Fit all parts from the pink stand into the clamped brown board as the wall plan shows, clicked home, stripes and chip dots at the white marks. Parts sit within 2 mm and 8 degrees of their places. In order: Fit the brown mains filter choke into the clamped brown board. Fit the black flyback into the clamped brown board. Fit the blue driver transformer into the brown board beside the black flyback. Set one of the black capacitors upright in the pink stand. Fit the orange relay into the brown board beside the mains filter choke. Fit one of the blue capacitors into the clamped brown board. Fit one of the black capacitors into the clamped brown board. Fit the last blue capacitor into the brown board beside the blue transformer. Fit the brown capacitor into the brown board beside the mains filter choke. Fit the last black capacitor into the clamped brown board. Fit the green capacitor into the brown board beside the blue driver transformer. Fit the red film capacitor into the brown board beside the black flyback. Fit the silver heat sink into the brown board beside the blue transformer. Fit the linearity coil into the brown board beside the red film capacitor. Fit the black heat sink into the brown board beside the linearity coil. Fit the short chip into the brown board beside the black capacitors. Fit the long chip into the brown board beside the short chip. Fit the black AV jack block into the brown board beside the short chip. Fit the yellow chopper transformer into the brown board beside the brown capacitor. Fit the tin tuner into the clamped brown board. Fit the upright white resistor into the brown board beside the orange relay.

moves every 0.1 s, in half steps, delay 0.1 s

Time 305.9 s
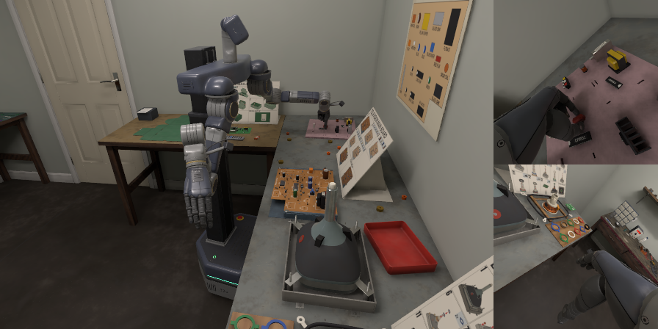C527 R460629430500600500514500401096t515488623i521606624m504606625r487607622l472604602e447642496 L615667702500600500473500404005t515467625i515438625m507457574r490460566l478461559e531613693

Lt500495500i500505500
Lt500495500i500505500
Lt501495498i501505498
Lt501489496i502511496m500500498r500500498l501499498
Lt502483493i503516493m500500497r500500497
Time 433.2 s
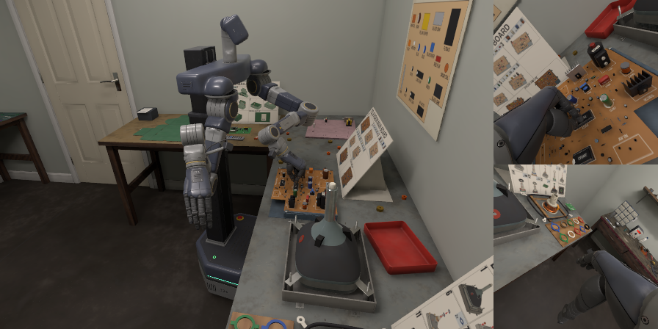C527 R459629430500600500514500401096t515488623i521606624m504606625r487607622l472604602e447642496 L540660518500600500402500521000t509454621i521454624m506456567r490459559l478460554e561608585

L535470545t503532501i499467502m500500506r500500503l500500503
L551476565500496500500i498475499m500500504r500500502l500500503e545492561
L561484579500494500500t502508500i497484498r500500502e549494579
L567490583500494500500t501502500i497491497e544498591
L566494585500494500500i497495497r500500502e536498595
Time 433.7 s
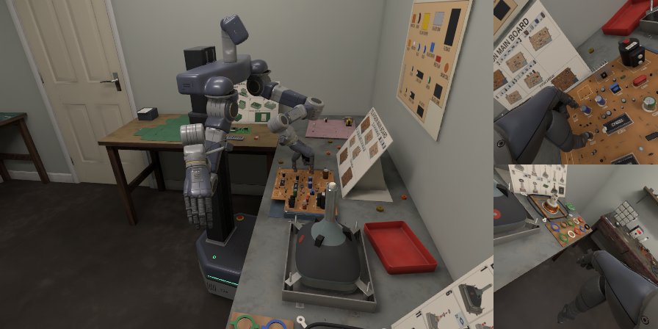C527 R459629430500600500514500401096t515488623i521606624m504606625r487607622l472604602e447642496 L552653533500600500401500517038t513490624i518417629m506457574r490459564l478460559e571606598

L564496585500492500500t501499500i499501497e530496599
L562496587502492500500e522496600
L562498587502490500500e514494602
L560498587500490500500t501499501i499501500e506492604
L558498589500490500500e498490606
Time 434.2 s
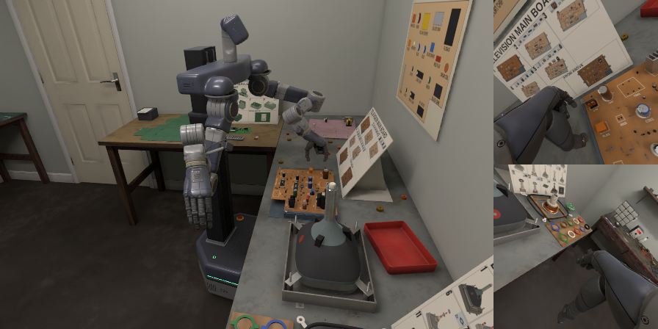C527 R459629430500600500514500401096t515488623i521606624m504606625r487607622l472604602e447642496 L571652556500600500400500509037t514489624i516417626m506457574r490459566l479460559e578605626

L556500591500490500500e488488606
L556500593500490500500t501500500e478486606
L554500593500488498500e472484606
L550500595500488498500e462486597
L548500595502488500500e456486597
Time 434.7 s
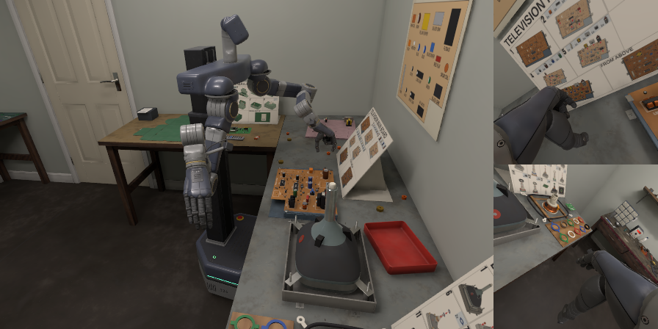C527 R459629430500600500514500401096t515488623i521606624m504606625r487607622l472604602e447642496 L586653582500600499400500499037t515489624i515417626m506457574r490459566l479460559e574602657

L546500597500488500500e448482591
L544502597500488500500e445480583
L540502599500486500500e441482575
L538500601500486500500e437482567
L534500601500486500500e435484559
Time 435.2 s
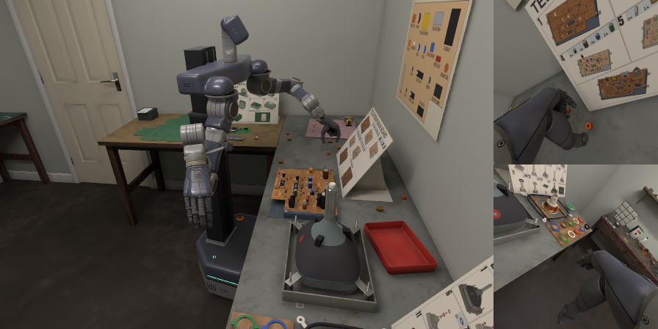C527 R459629430500600500514500401096t515488623i521606624m504606625r487607622l472604602e447642496 L599653609500600500401500487037t515489624i515417626m506457574r490459566l479460559e559597681

L532502603500486500500e433486553
L530502603500484500500e437484545
L530502603500482498500e441486537
L528502603500482498500e443488531
L524502602500482500500e448492525
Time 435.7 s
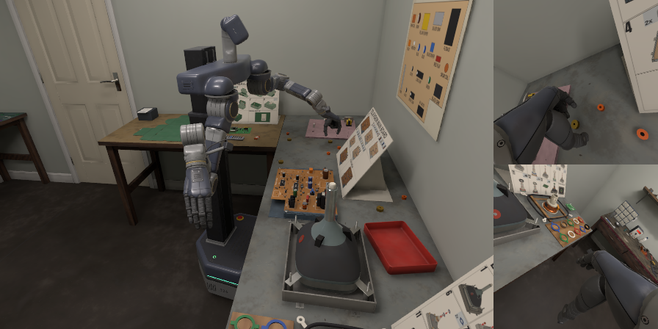C527 R459629430500600500514500401096t515488623i521606624m504606625r487607622l472604602e447642496 L608654637500600499404500472037t515489624i515417626m506457574r490459566l479460559e541592695

L522502604502480500500e456492519
L520502604500480500500e460492515
L520502604500478498500e466494511
L518504606500476498500e470496509
L516506604500474500500e480498506
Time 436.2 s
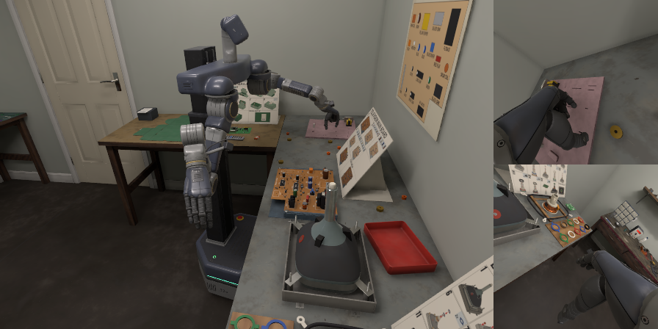C527 R459629430500600500514500401096t515488623i521606624m504606625r487607622l472604602e447642496 L614655666500600500411500454037t515489624i515417626m506457574r490459566l479460559e529590701

L516506604500474500500e486500504
L516504604502472500500e492502502
L514504606502468500500e498504500
L514506604500466498500e506504498
L514510604500464498500e512504496
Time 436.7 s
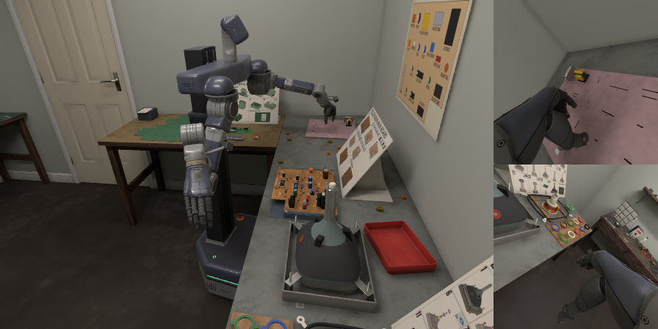C527 R459629430500600500514500401096t515488623i521606624m504606625r487607622l472604602e447642496 L619657695500600500427499431037t515489624i515417626m506457574r490459566l479460559e525590701

L512510604502462500500
L512510604502460500500
L510512596502460500500
L509512584502462500500e542508483
L507514566500468498500e540502485
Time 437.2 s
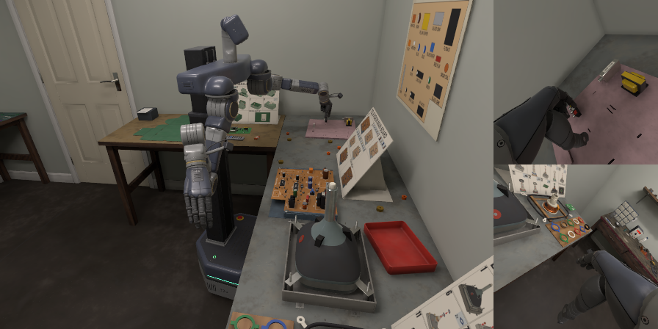C527 R460629430500600500514500401096t515488623i521606624m504606625r487607622l472604602e447642496 L623660723499600500457499410037t515489624i515417626m506457574r490459566l479460559e532593699

L505514548502474498500
L501514530502484500500
L500518512
L498518504500498500500
L498514500
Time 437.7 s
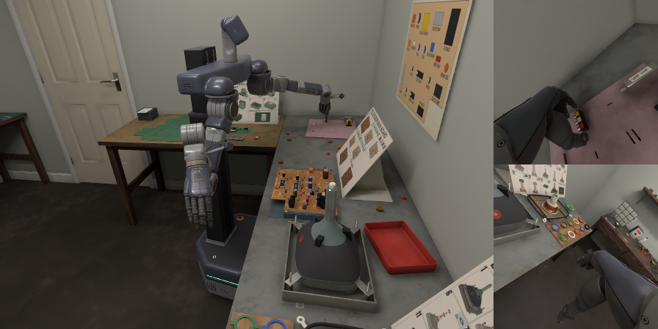C527 R460629430500600500514500401096t515488623i521606624m504606625r487607622l472604602e447642495 L624665733500600499473499404037t515489624i515417626m506457574r490459566l479460559e540595695

L500508498
L498504500
L498500500
hold
hold
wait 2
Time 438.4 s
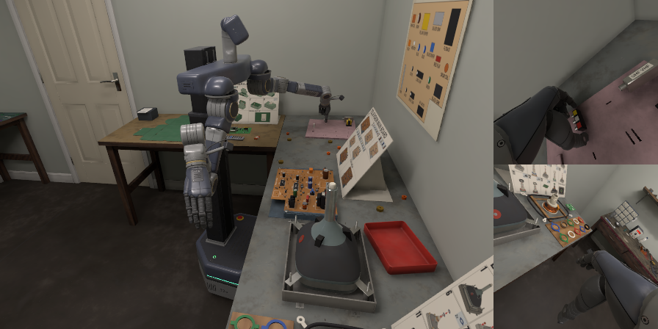C527 R459629430500600500514500401096t515488623i521606624m504606625r487607622l472604602e447642496 L624667733500600499473499404037t515489624i515417626m506457574r490459566l479460559e541596695

L498496498
hold
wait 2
Lt500495500i500504499
hold
Li500505500
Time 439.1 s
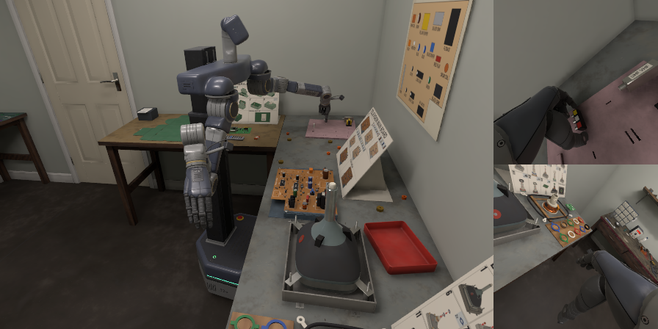C527 R460629430500600500514500401096t515488623i521606624m504606625r487607622l472604602e447642496 L624667733500600500473499404033t515486624i515420625m506457574r490459566l479460559e541596695

Lt500496500i500505500
Li500505500
Lt500496500i500505500
Lt500496500i500504500
Lt500495499i500505499m500500499
Lt500488498i501512498m500500497r500500497l500500498
Lt501482496i502518496
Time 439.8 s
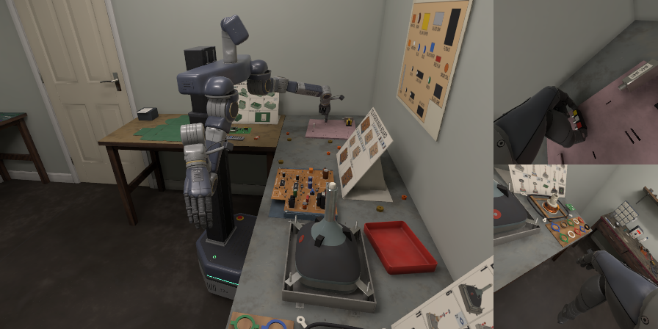C527 R459629430500600500514500401096t515488623i521606624m504606625r487607622l472604602e447642496 L624667733500600500473499404025t515482624i515426625m506457574r490459566l479460559e541596695

Lm500500497r500500497l501500497
Lt501481496i502519496m500500497r500500497
Lm500500497l501499498
Lm500500497r500500497l500499498
hold
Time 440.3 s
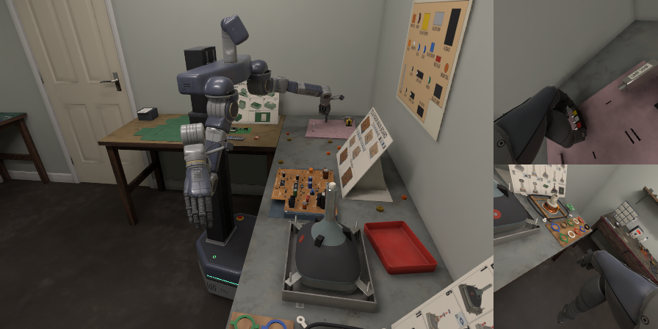C527 R459629430500600500514500401096t515488623i521606624m504606625r487607622l472604602e447642496 L624667733500600499473499404024t515480624i515427625m506457569r490459561l479460556e541596695

Lm500500497r500499497l500500498
hold
Lm500500497r500499497l500499498
L498496500
L498492500
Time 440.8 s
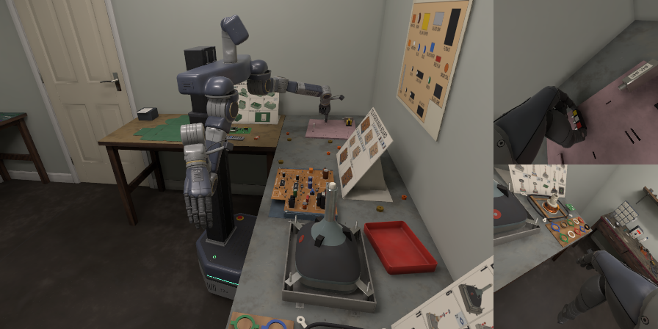C527 R459629430500600500514500401096t515488623i521606624m504606625r487607622l472604602e447642496 L624667733500600500473499404024t515480624i514427625m506457564r490458557l478459552e541596695

L498484500m500499499r500499499l500500499
L498476500
L498468498
L498462500
L498468500
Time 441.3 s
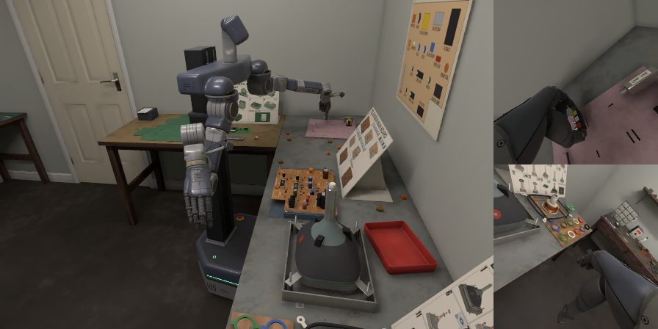C527 R459629430500600500514500401096t515488623i521606624m504606625r487607622l472604602e447642496 L624661733500600500473500404024t515481624i514427625m506456563r490458556l478459551e540594696

hold
L498496500
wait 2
R498498500 L498496500
R498490500e502490502 L498488500e500484500
R498478500e504478502 L498476500e502472500
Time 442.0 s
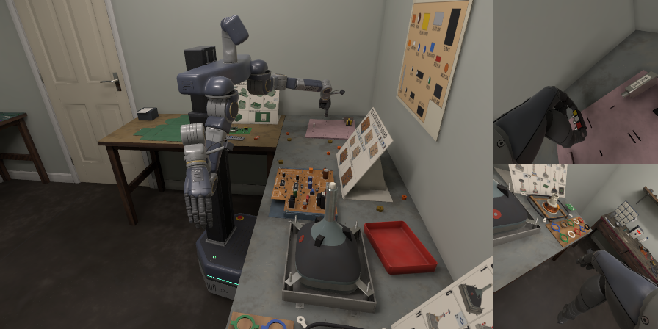C527 R460629430500600500514500401096t515488623i521606624m504606625r487607622l472604602e447642495 L624658733500600500473499404024t515480624i514427625m506456563r490457556l478459551e539593696

R498470500e502468502 L498466500e500466500
R498462500e500462498 L498458500e500462500
R496452500e498454492 L498450500e500456502
R498452500e498454494 L498450500e500458500
R498454498e498456496 L498454500e500458500
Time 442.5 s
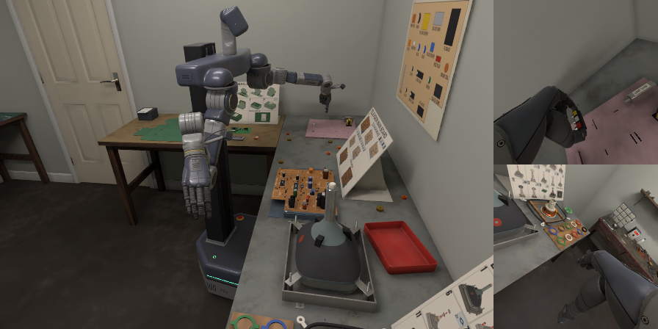C527 R459619430500600500514500401096t515488623i521606624m504606625r487607622l472604602e447633495 L624648733500600500473500404024t515480624i514427625m506456563r490457556l478459551e539582696

R498458498e500458498 L498458500e500460500
R498462500e502462502 L498462500e500462500
R498462500e500462502 L498462498e500460500
R498460500e500460500 L498458500e500460500
R496462500e500460502 L498458500e500460500
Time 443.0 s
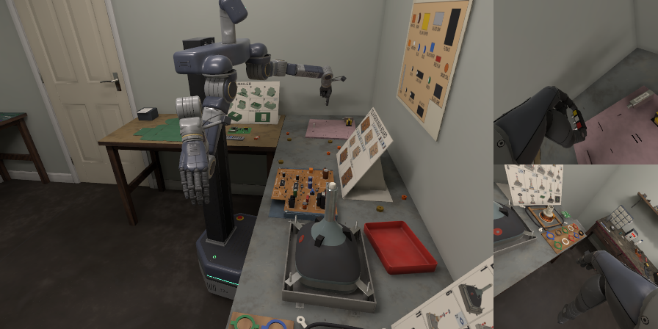C527 R460608430500600500514500401096t515488623i521606624m504606625r487607622l472604602e447622494 L624637733500600499473499404024t515480624i514427625m506456563r490457556l478459551e539571696

R496460500e500460502 L496458500e500460500
R498458500e500458500 L498458500e500460500
R498458500e500458500 L498458500e500458500
R498458500e500458498 L498456498e500458500
R498460500e500460500 L498456500e500460500
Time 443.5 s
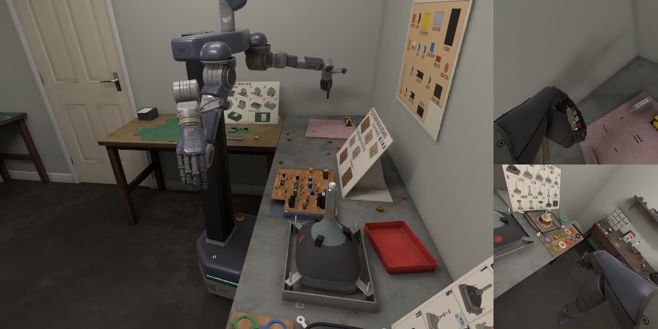C527 R460596430500600500514500401096t515488623i521606624m504606625r487607622l472604602e447610494 L624625733500600499473499404024t515480624i514427625m506456563r490457556l478459551e539560696

R498460500e500460500 L498458500e500460500
R496462500e500460502 L498460500e500460500
R496460500e500460500 L498458500e500460500
R498462500e502460500 L498458500e500460500
R498466498e502464504 L498464500e500462500
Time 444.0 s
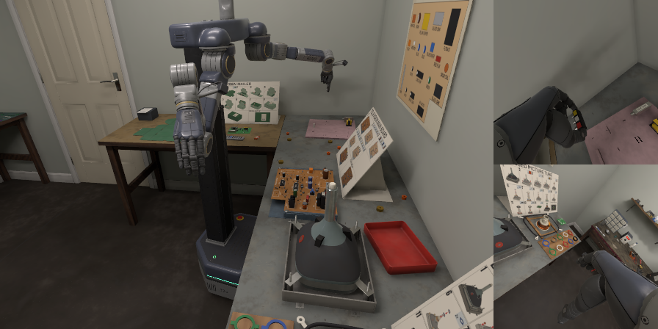C527 R459585430500600500514500401096t515488623i521606624m504606625r487607622l472604602e447599494 L624614733500600499473499404024t515480624i514427625m506456563r490457556l478459551e539549696

R498476498e504470510 L498474500e502468498
R496488500e502484508 L496486500e500482500
hold
hold
R498498500 L498496500
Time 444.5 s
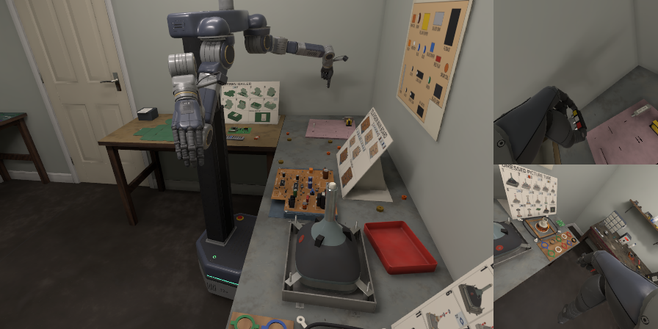C527 R459580430500600500514500401096t515488623i521606624m504606625r487607622l472604602e447593496 L624609733500600499473499404024t515480624i514427625m506456563r490457556l478459551e539542696

hold
hold
B499498500
B497491500
B493481500
B489472500
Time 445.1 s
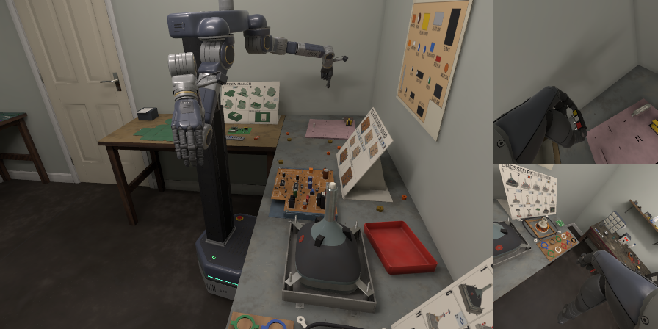C527 R459579430500600500514500401096t515488623i521606624m504606625r487607622l472604602e446593495 L623609732499600499473499404024t515480624i514427625m506456563r490457556l478459551e538542695

L490488492502500498500 B486463499
B483455499
B481449500
B479444500
L500500498 B478441499
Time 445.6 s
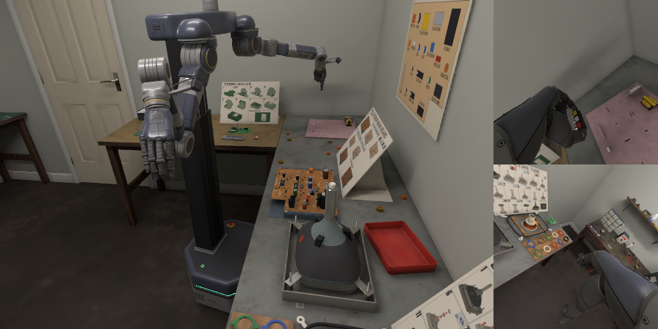C527 R442580412500600500514500401096t515488623i521606624m504606625r487607622l472604602e430593478 L607608714500600500473500404024t515480624i514427625m506456563r490457556l478459551e522542678

B477439499
B477438500
B477439500
B478441499
B480445499
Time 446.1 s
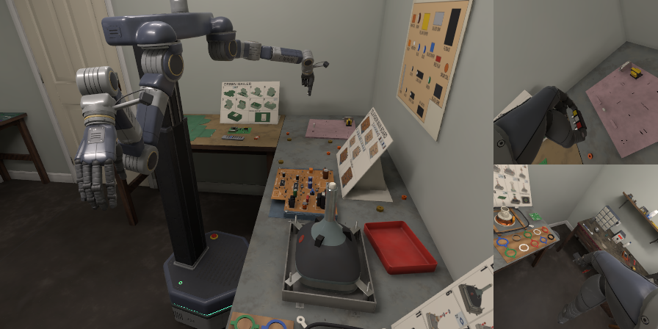C527 R418580385500600500514500401096t515488623i521606624m504606625r487607622l472604602e406593451 L583608687500600500473500404024t515480624i514427625m506456563r490457556l478459551e498542651

B482451500
B484458500
B487466500
B490474500
B494483500
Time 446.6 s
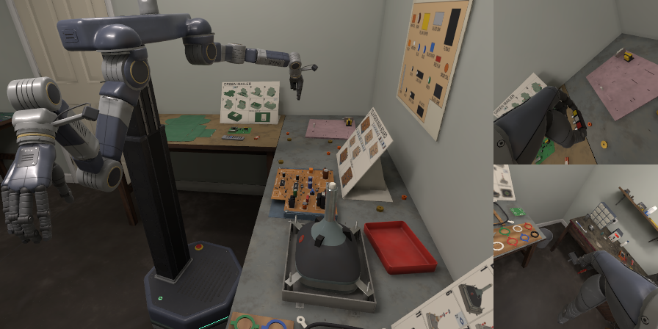C527 R399580365501600500514500401096t515488623i521606624m504606625r487607622l472604602e387593431 L564608666500600500473500404024t515480624i514427625m506456563r490457556l478459551e480542631

hold
hold
hold
hold
hold
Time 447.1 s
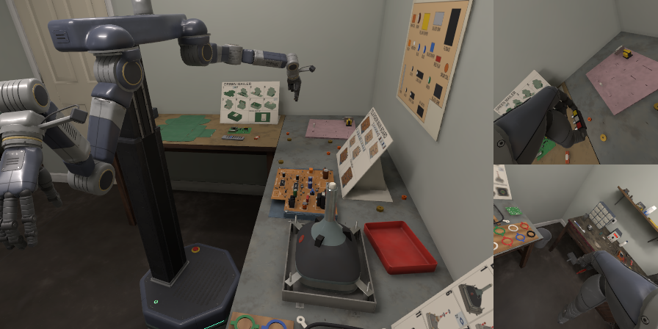C527 R396579362500600500514500401096t515488623i521606624m504606625r487607622l472604602e384593427 L562609664500600500473500404024t515480624i514427625m506456563r490457556l478459551e477542628

hold
hold
hold
hold
L492498480
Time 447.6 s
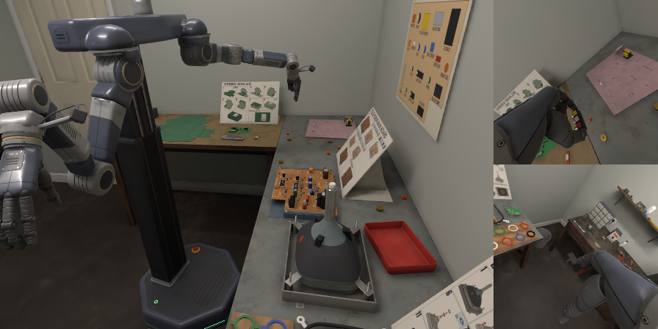C527 R396580362500600500514500401096t515488623i521606624m504606625r487607622l472604602e384593428 L562608664500600500473500404024t515480624i514427625m506456563r490457556l478459551e477542628

L485496456t500481496i503519495
L477502432
L473510414500498500500e486504506
L471518404e488504504
L471522402e496510500
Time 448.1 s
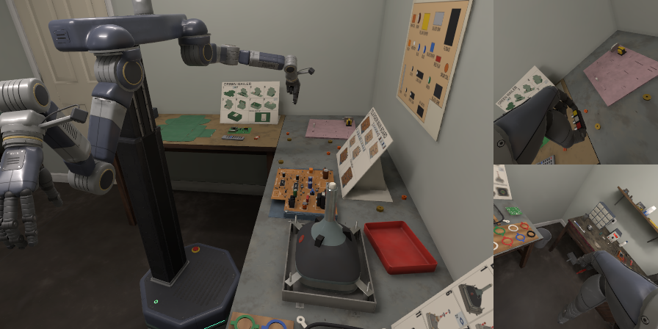C527 R396580362500600500514500401096t515488623i521606624m504606625r487607622l472604602e384593428 L558609650501600500473500404024t514481624i515427625m506456563r490457556l478459551e473543630

L471526400e502516496
L471528400500498500500e510518492
L471528402
L471528402
L471526402e526526480
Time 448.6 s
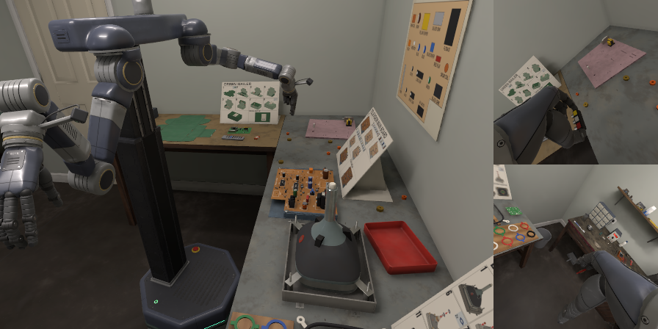C527 R396580362500600500514500401096t515488623i521606624m504606625r487607622l472604602e384593427 L550617622501600501474501403024t514481624i515427625m506456563r490457556l478459551e474547628

L471528402500498502500e530524478
L471530402t502481496e534530472
L471528404e534536466
L471528404e534538462
L471530404498498500500e537538456
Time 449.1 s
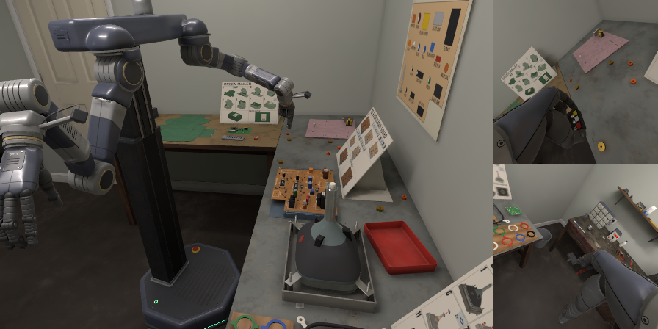C527 R396580362500600500514500401096t515488623i521606624m504606625r487607622l472604602e384593428 L543625595500600501475501403024t514481624i515427625m506456563r490457556l478459551e482556621

L471532404e539540449
L471532404t503481496e539542441
L471530404500498500500e537542436
L473530404e533540432
L473532404e531538426
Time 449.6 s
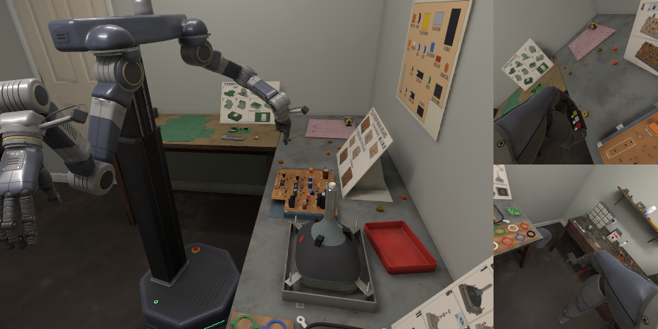C527 R396580362500600500514500401096t515488623i521606624m504606625r487607622l472604602e384593428 L535633567500600501477501403024t515481624i515428625m506456563r490457556l478459551e492567607

L471534406e527538422
L471534406e521536418
L471534406500498500500e517532414
L473534406e515528410
L473534406e509524410
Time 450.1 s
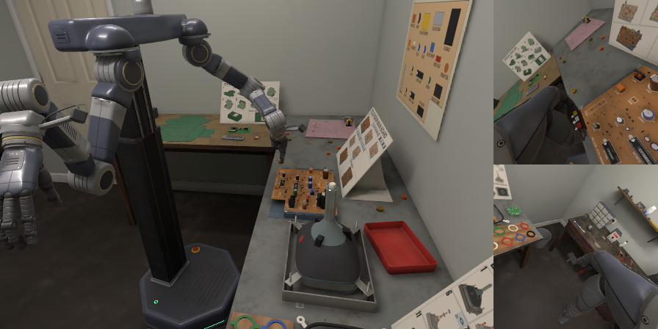C527 R396580362500600500514500401096t515488623i521606624m504606625r487607622l472604602e384593428 L528643540500600501478501403024t515481624i515428625m506456563r490457556l478459551e499577585

L473534408e505518410
L473536414e501512412
L479532428e497508424
L483526444498498500500e495504438
R498498504 L487522460
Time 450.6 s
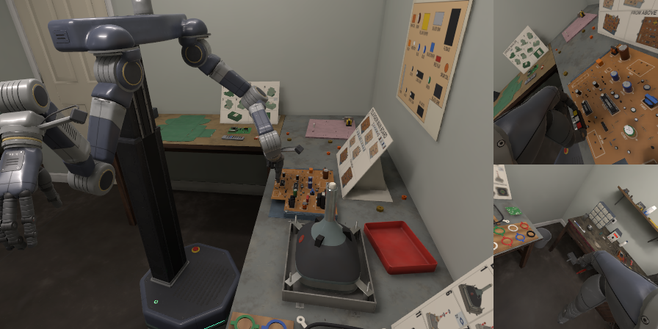C527 R396580362500600500514500401096t515488623i521606624m504606625r487607622l472604602e384593428 L521653516500600501478501402024t515481624i515428625m506456563r490457556l478459551e500581560

L490518472
L494514482
L496514490
L498512496
L500508502
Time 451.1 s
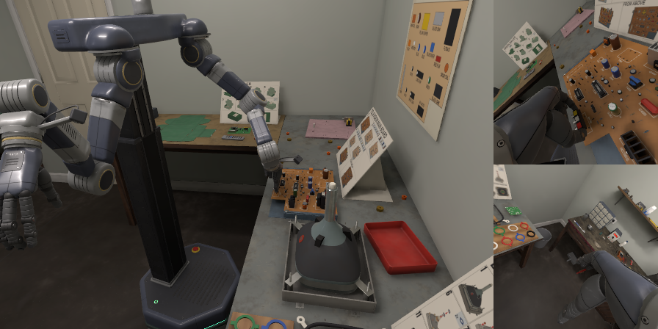C527 R396580362500600500514500401096t515488623i521606624m504606625r487607622l472604602e384593428 L519658508500600501479501402024t515481624i515428625m506456563r490457556l478459551e498582551

L500504502
hold
hold
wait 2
L500500504
hold
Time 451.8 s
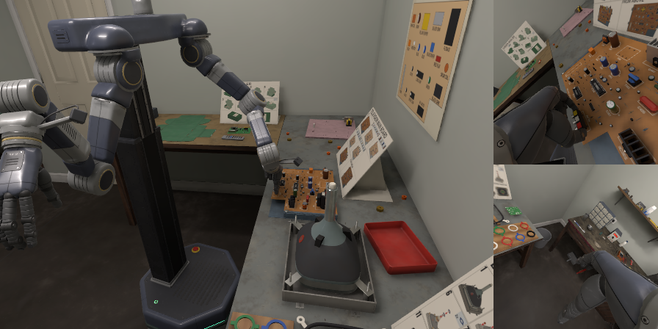C527 R396580362500600500514500401096t515488623i521606624m504606625r487607622l472604602e384593428 L519659507500600501479501402024t515481624i515428625m506456563r490457556l478459551e498582551

L500500504
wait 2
L498500502
L498502502
L498502502
L498502502
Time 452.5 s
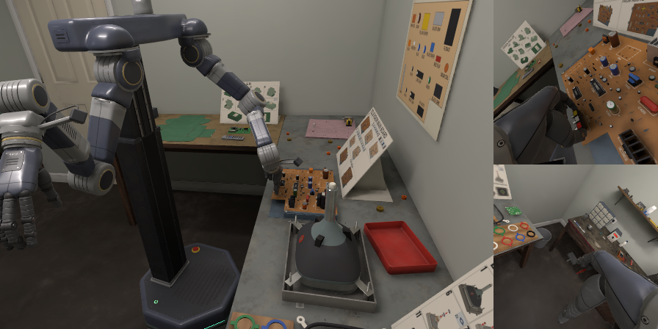C527 R396580362500600500514500401096t515488623i521606624m504606625r487607622l472604602e384593428 L519660508500600501479501402024t515481624i515428625m506456563r490457556l478459551e498583551

L500504502
L500504502
L498504502
L498504504
hold
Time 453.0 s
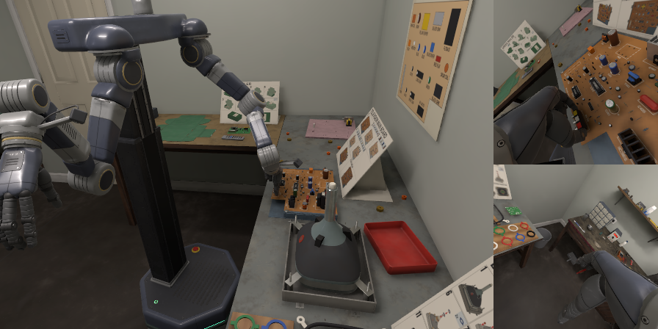C527 R396580362500600500514500401096t515488623i521606624m504606625r487607622l472604602e384593428 L519661508500600501479501402024t515481624i515428625m506456563r490457556l478459551e497583550

hold
hold
L500504502t503469491i504529491r500500501
L500508502t505455482i506541481
L498510502i507542481r500499500
L500514504t505455481i506543480
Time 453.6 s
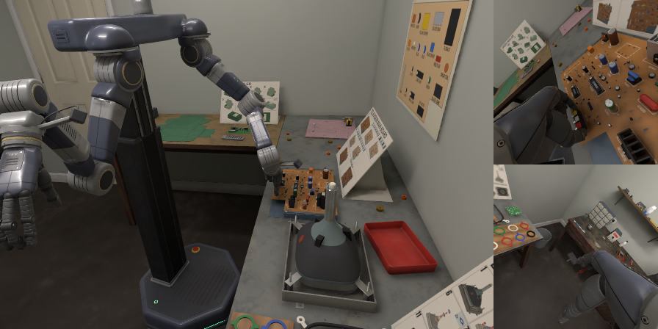C527 R396580362500600500514500401096t515488623i521606624m504606625r487607622l472604602e384593428 L519662508500600501479501402023t515480624i516428625m506456563r490458557l478459551e497583550

L500518504
L498520504
hold
hold
L500518508
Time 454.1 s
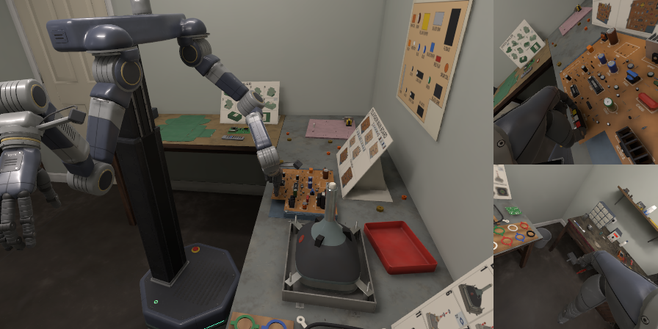C527 R395580362501600500514500401096t515488623i521606624m504606625r487607622l472604602e384593428 L519662507501600500479501402022t515478624i515426625m506456563r490457556l478459551e497583549

L500516508
L498508508
L498502508
L500500508
hold
hold
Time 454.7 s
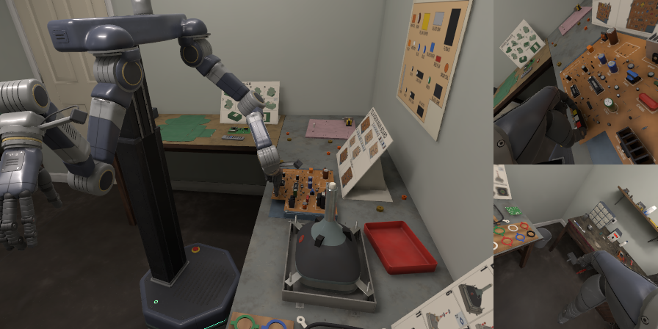C527 R396580362500600500514500401096t515488623i521606624m504606625r487607622l472604602e384593428 L519662507500600500479500402023t515479624i515427625m506456563r490457556l478459551e497583550

L500498506
L500496506
L500496506
hold
hold
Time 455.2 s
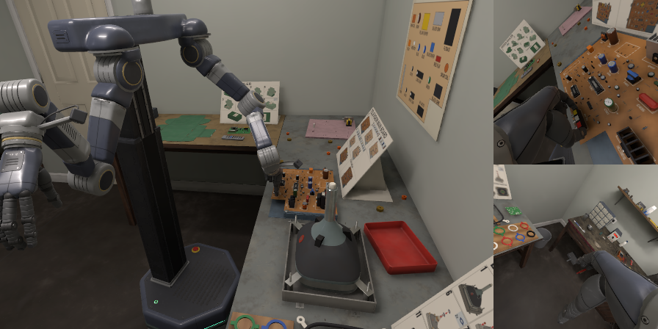C527 R396580362500600500514500401096t515488623i521606624m504606625r487607622l472604602e384593428 L519662507500600500479500402023t515479624i516427625m506456563r490457556l478459551e497583550

Lt503465488i504535488
Lt501488498i501512498
L504496506500500498500t499501500i497499500
Lt498501499i493497499
Lt499501499i498496499
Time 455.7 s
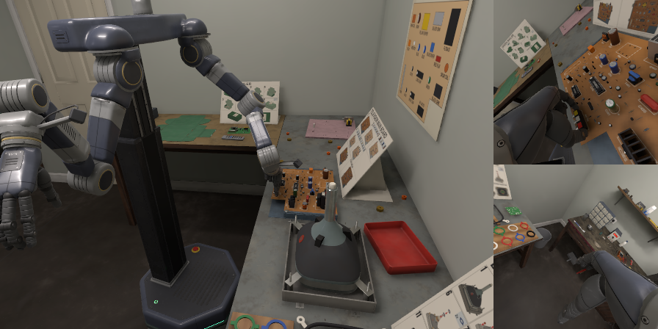C527 R396580362500600500514500401096t515488623i521606624m504606625r487607622l472604602e384593428 L519662508500600500479501402027t516483624i517427625m506456563r490457556l478459551e497583550

Lt500502500i499495500
L498498502t500505500i499495500m500501505r500502503l500500503
Li499498500m500500506r500501503l500501503
Lt500501500m500500506r500502506l501502506
Lm500500506r500501504
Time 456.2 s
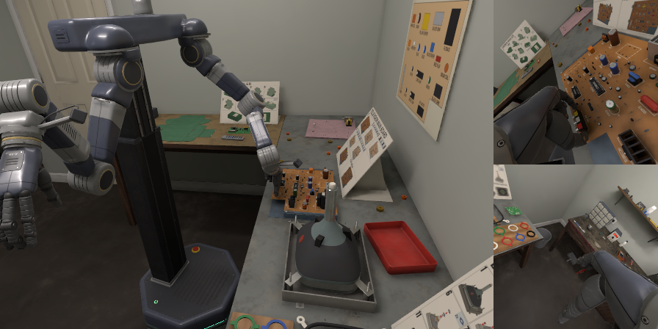C527 R396580362500600500514500401096t515488623i521606624m504606625r487607622l472604602e384593428 L519661508501600501479501402034t515488624i516421625m506456568r490458559l478459554e497583550

L500496502t500498500l500500503
L500482506m500500503r500500502l500500502e510492508
L504466514500504500500
L514456536500514500500m500500501r500500502
L523452560500522500500r500500502l501500501
